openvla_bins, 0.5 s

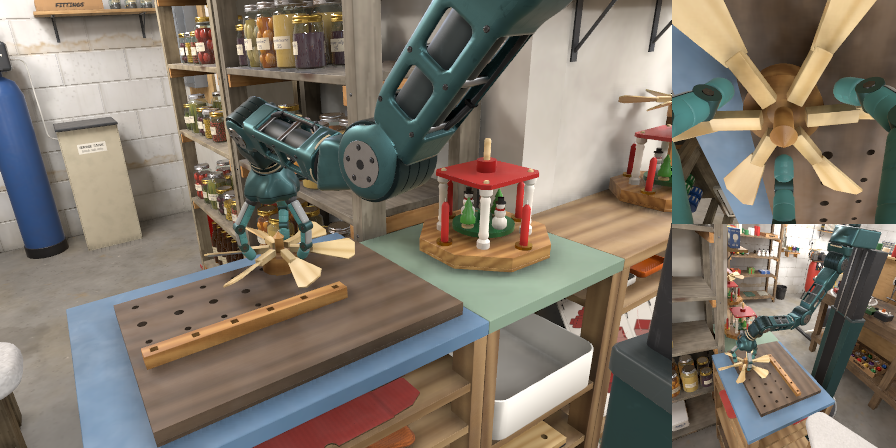R -104 39 872, 6 93 36, -9 37 -93, 88, tips 0 -52 152, 45 26 153, -45 26 153. Base. Camera 1213, -6 -93 -36

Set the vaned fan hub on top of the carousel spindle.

129 144 134 128 128 128 152 128 129 128 127 127 128 129 127 128 128 128 128
